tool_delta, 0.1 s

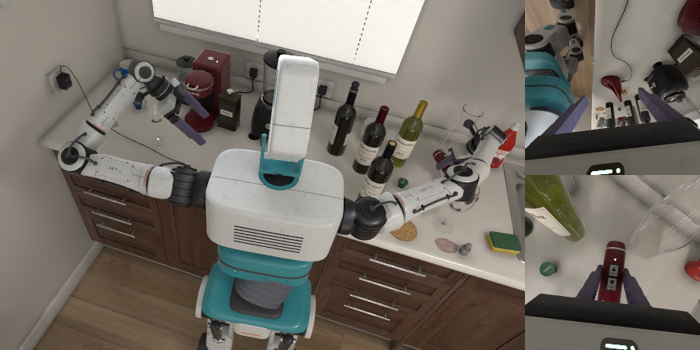R 796 1042 1047, -9 93 37, 97 0 23, 46. L -121 856 968, 64 77 1, -1 0 100, 120. Base. Camera 1114, 6 74 67, 100 -8 0

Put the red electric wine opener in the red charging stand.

R501500498500500500490 L500500500 B500500500
